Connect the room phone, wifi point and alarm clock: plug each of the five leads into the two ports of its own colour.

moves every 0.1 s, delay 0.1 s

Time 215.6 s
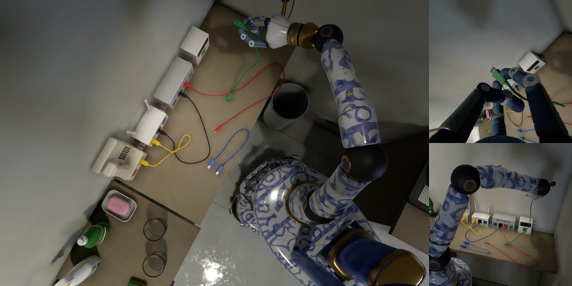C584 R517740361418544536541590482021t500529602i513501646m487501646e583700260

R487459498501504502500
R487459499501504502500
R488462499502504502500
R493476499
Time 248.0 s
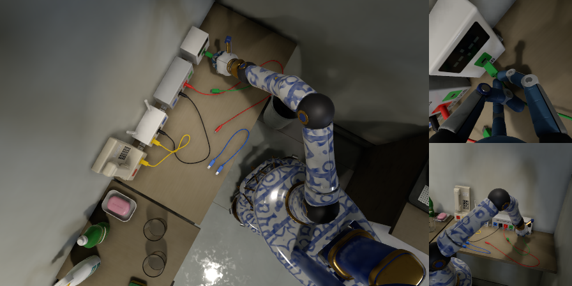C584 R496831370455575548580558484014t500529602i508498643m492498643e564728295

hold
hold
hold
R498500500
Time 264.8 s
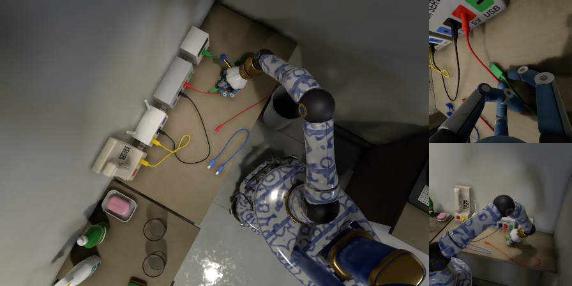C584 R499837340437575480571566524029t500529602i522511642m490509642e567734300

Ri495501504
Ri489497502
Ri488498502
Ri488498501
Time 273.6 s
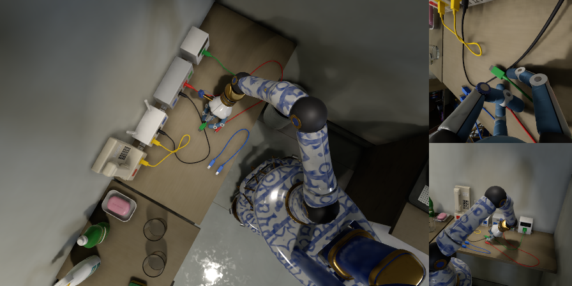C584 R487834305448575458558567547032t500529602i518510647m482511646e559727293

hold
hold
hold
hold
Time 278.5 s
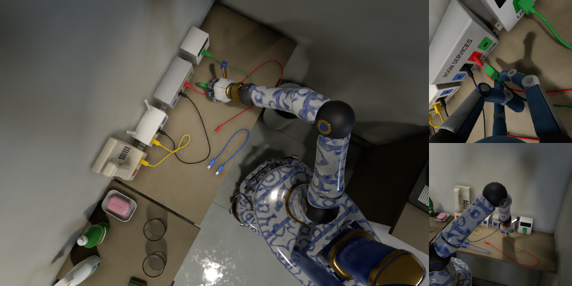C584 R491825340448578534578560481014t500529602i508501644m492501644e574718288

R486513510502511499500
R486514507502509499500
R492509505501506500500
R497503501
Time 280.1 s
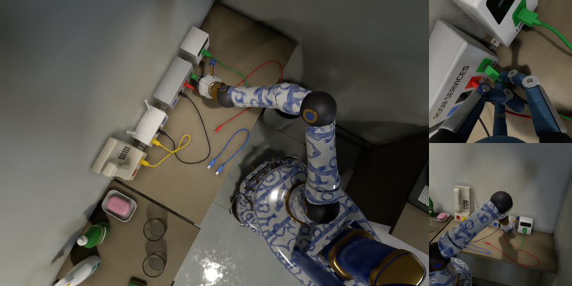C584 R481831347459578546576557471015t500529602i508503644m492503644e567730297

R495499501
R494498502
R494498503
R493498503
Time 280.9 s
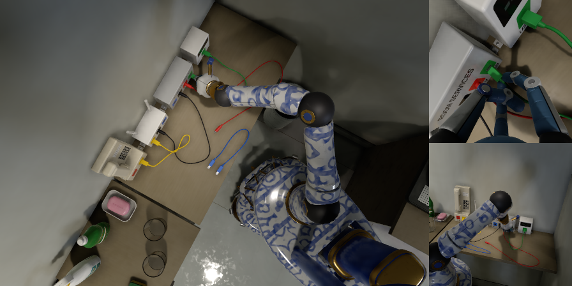C584 R479830348459579546576557470018t500529602i508508645m492508645e565730297

Rm513492492
hold
R493499503i487491492
R490498504
R488497505
R488497505
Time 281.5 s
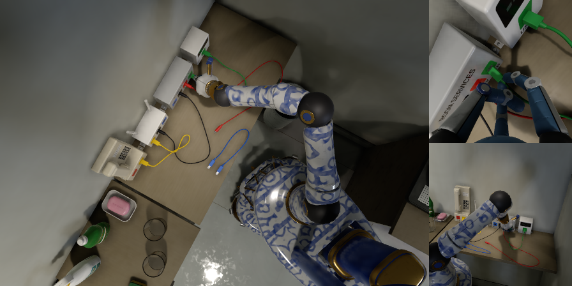C584 R479830348459579546577557470020t500529602i508510645m492510645e564730297

R489498505
hold
hold
R492499502
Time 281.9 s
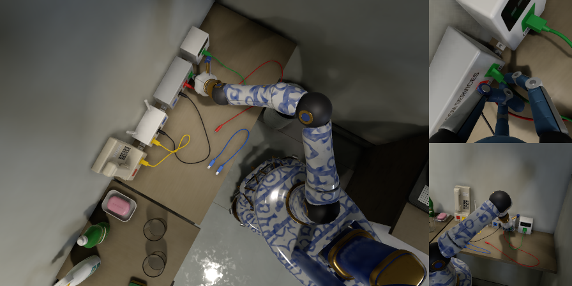C584 R477829349460579546577557470022t500529602i509511646m492512645e563731297

hold
R490498503
R489498504
R489498503
R490499503
hold
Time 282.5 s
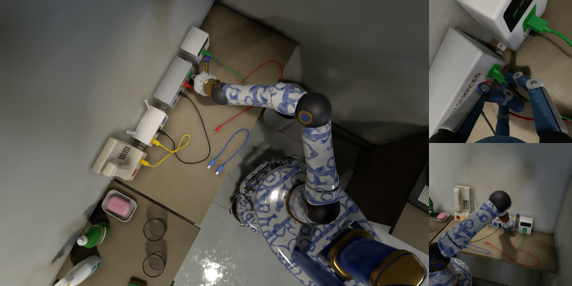C584 R477829349460579546577556470025t500529602i509514646m492514645e563731297

hold
R494501502
R497502501
R500504500
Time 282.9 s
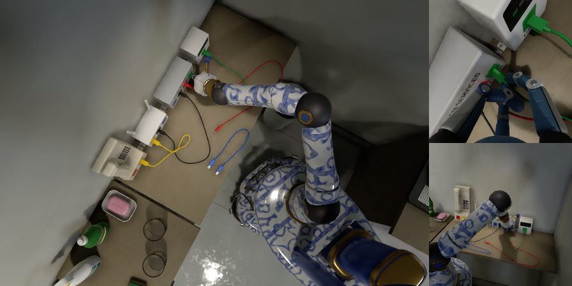C584 R477829349460579546577557470023t500529602i509512646m492513645e563730297

R501504500
R500502500
hold
R497500501
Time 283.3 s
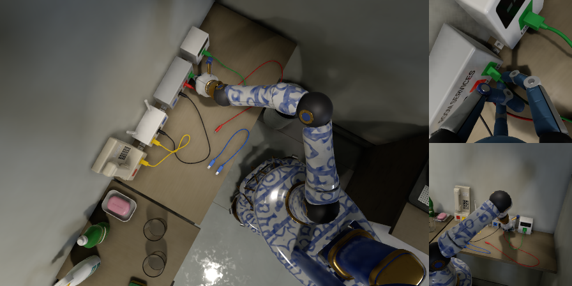C584 R479830348459579546576557470017t500529602i509505645m492506644e564730297

hold
Ri503502499m497502499
Ri510506499m490506499
hold
Ri510505498m490504498
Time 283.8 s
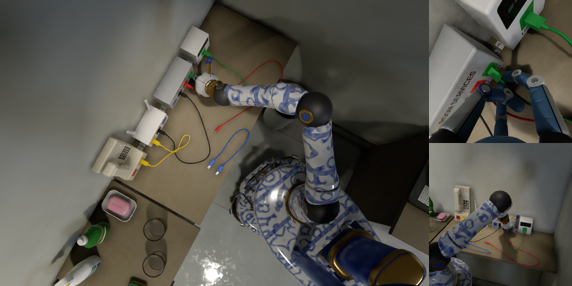C584 R478830349459578546576557471024t500529602i513509644m488509643e564730297

Ri505502501m493503501
Ri500499502m498500503
Ri498498503m500499504
Ri497498502m502498503
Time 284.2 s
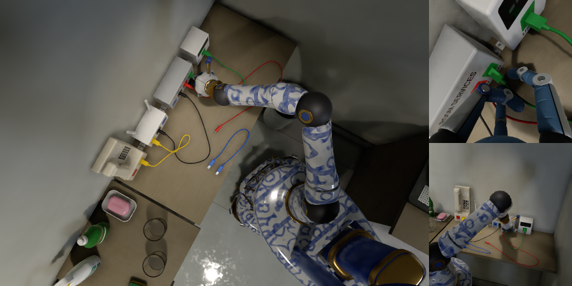C584 R478830349459578546576558471033t500529602i519511645m482512644e564731297

hold
hold
hold
R503488498
R507476495
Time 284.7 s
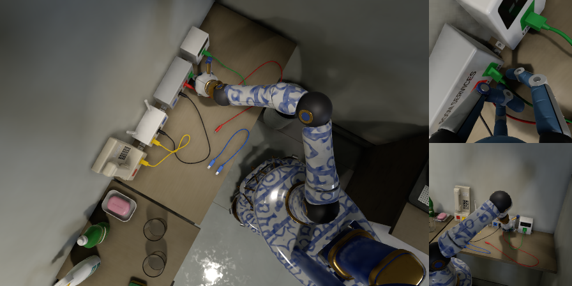C584 R478830349459578546576558471029t500529602i517510646m484510646e564730297

R514467492e515475483
R518467490e519474481
R513479493
hold
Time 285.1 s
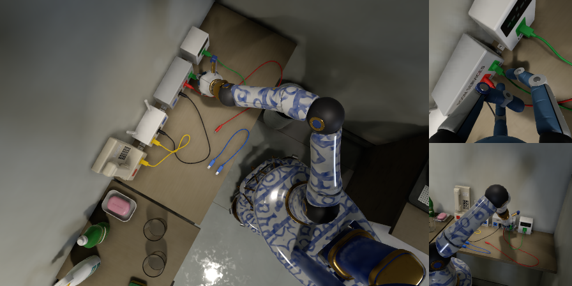C584 R483818345458578547576558471029t500529602i517510646m484510646e570720290

hold
hold
hold
R499499501500498500500
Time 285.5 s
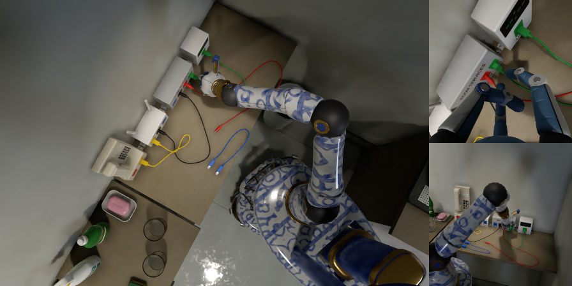C584 R484816345459578546576558471029t500529602i517510646m484510646e571719289

R496497501502495502500
R493494501503490505500e501497497
R490491498504484506500e502495495
R489490494504479507500e503495495
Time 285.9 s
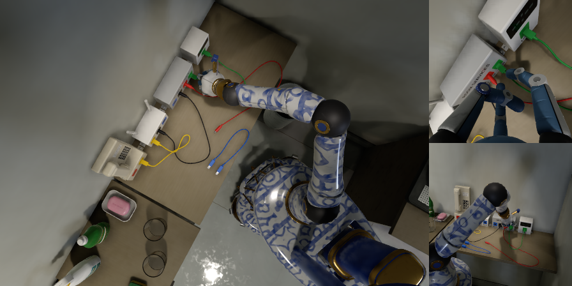C584 R482815345452576545576561478029t500529602i517510646m484510646e571719288

R492491486503475507500e504494494
R498492477502471506500e505493493
R507495466499467504500e506493493
R517497460497466503500e506493493
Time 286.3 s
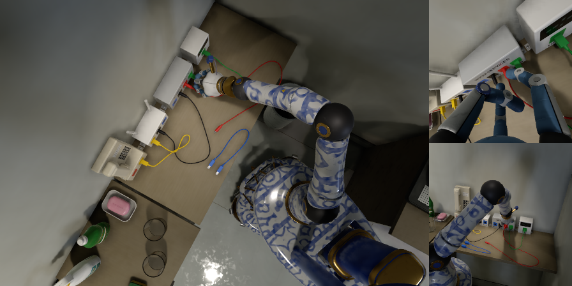C584 R478810338432568527572568509029t500529602i517510646m484510646e573716286

R529500454494466500500e505493493
R538500452491468498500e504493493
R544500454489471496500e504494493
R545499460489476494500e503496495
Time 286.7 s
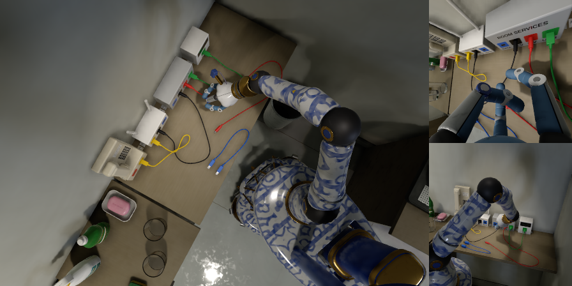C584 R489810318428568486560571537029t500529602i517510646m484510646e575712282

R540498467490480494500e502497496
R532497476491485495500e501499498
R521497485494491497500
R509498493497496499500
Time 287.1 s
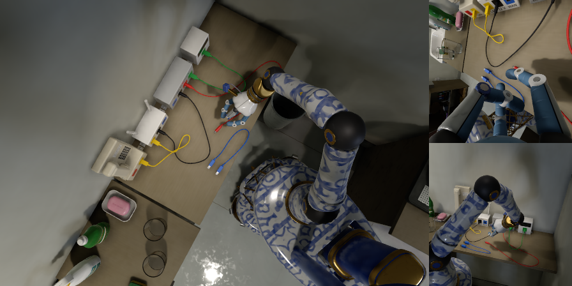C584 R506809304440569459553572544029t500529602i517510646m484510646e577710279

hold
hold
hold
R500514500
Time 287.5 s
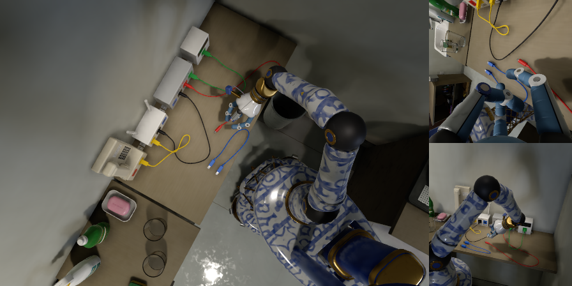C584 R510808301444568453552573544029t500529602i517510646m484510646e577710279

R500529500
R500535501
R500531500
R500519500500500499500
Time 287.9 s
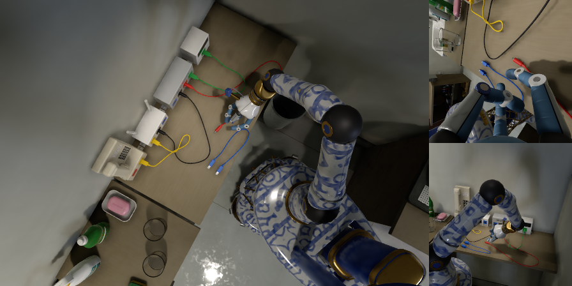C584 R509818301444568453552573544029t500529602i517510646m484510646e577715285

hold
hold
hold
R500500500
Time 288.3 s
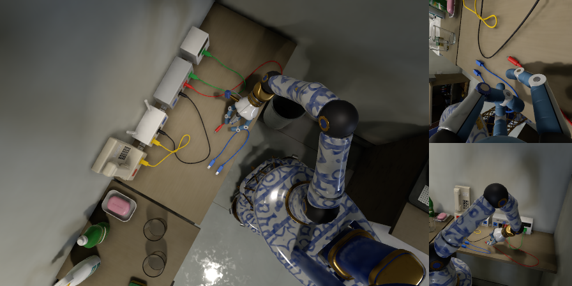C584 R509823301444568453553573544029t500529602i517510646m484510646e576718288

R498502500501499500500
R485510498503495497500
R472518497506492494500
R473521498506493494500
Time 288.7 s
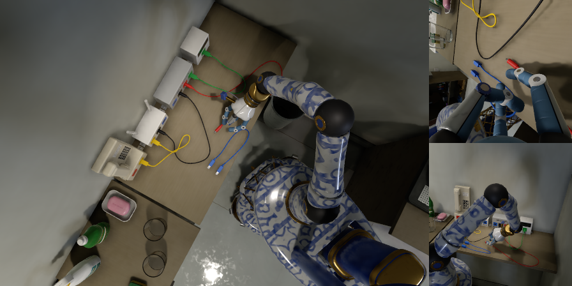C584 R505827300449571452552570548029t500529602i517510646m484510646e573719289

R483521498504495496500
R493518499503498498500e484509504
R497514500e487505502
R500508500e493503501
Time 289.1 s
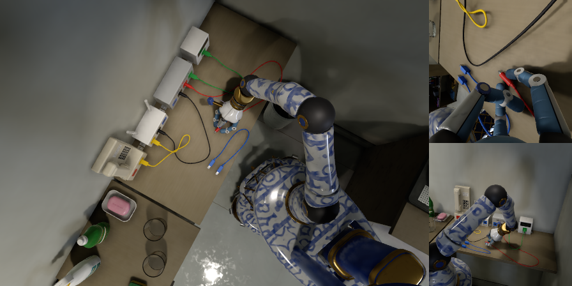C584 R499835300455576453553565555029t500529602i517510646m484510646e563724292

hold
Ri500503501m499503501
Ri500506502m499506502
Ri489499501m510499501
Ri483496496m516495496
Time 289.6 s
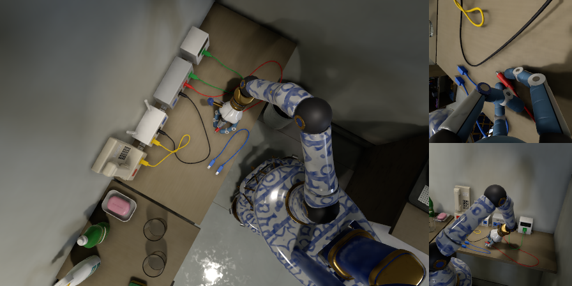C584 R499836300455577454553564556027t500529602i516507646m484507646e562725292

Ri481495493m515495495
Ri487499495m510499496
Ri488501495
Rm511501496
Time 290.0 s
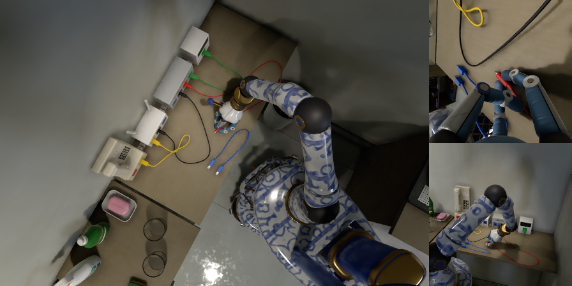C584 R499837300455577454553564556019t500529602i510504646m488504647e562725292

hold
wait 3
Ri484492490m517493490
Ri483492489m517493489
hold
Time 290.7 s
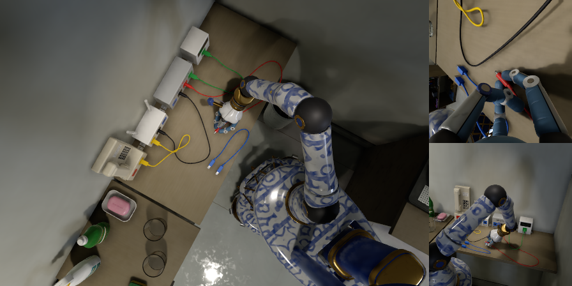C584 R499837300455577454553564555019t500529602i511504646m488504647e562725292

Ri484498491m516497491
Rm516499493
Ri484500492
hold
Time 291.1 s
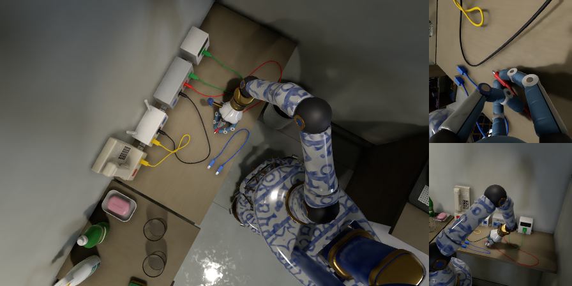C584 R499837300455577454553564555018t500529602i511500645m489500645e562725292

hold
hold
R496487497500502500500
R491474493500505500500
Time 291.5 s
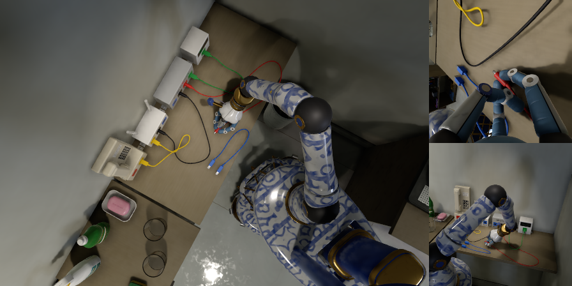C584 R499837300455577454553564555018t500529602i510501645m488501646e562725292

R481471483500511499500
R470473474500518499500
R463477469500521500500
R462481468501523500500
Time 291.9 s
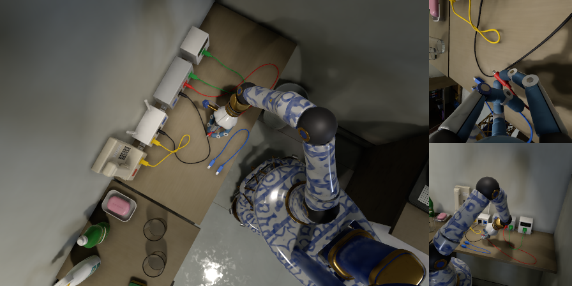C584 R491825293449577462562564546018t500529602i510501645m488501646e561715281

R461487467501524500500
R462492466500523500500
R470496473500519500500
R477499480500515500500
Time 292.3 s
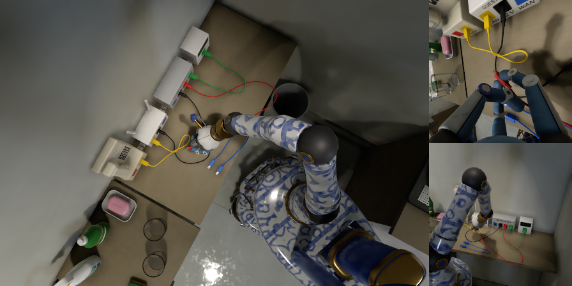C584 R473819279440578482574563522018t500529602i510501645m488501646e558707270

R480499484500512501500
R481500483500511500500
R481501482500512499500
R477499480501514500500
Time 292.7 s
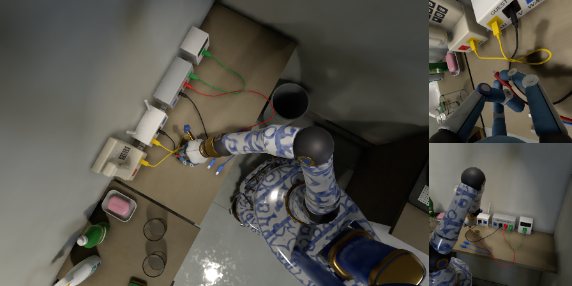C584 R465820271438578494578562507018t500529602i510501645m488501646e555708268

R475498481501515501500
R474499481500516501500
R471502480500517500500
R468504477501518500500
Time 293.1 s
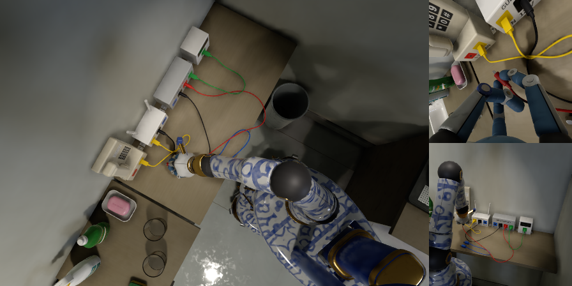C584 R455821263439579507578562491018t500529602i510501645m488501646e540706246

R465506476501520500500
R460509474500522500500
R460512479501519501500
R467514489501512501500
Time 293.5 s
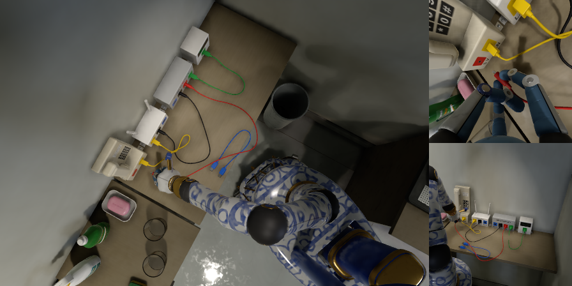C584 R440824253445580523573560468018t500529602i510501645m488501646e527714220

R479511498501506501500
R491505503
R497500501
hold
